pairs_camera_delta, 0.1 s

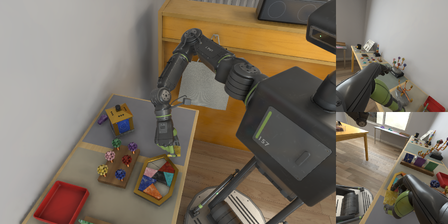R 32 151 803, 35 71 61, -20 69 -69, 25, tips 15 19 124, 16 73 125, 6 45 63, -10 43 56, -22 42 51. L 66 286 296, -79 13 60, 50 -42 76, 96, tips 15 12 123, 21 -106 124, 4 -106 125, -13 -107 122, -28 -104 102. Base. Camera 755, 3 -70 -72

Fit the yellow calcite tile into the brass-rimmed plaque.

R: position x=-1 y=+14 z=-12 rotation rx=-0.3 ry=+6.3 rz=+6.4 grip=-15 thumb thumb_x=+1 thumb_y=+14 thumb_z=-2 index index_x=+2 index_y=-15 index_z=-3 middle middle_x=+0 middle_y=+0 middle_z=+0 ring ring_x=+0 ring_y=+0 ring_z=+0 little little_x=+0 little_y=+0 little_z=+0 | L: position x=+0 y=+0 z=+0 | base forward=+0 left=+0 turn_left=+0.0
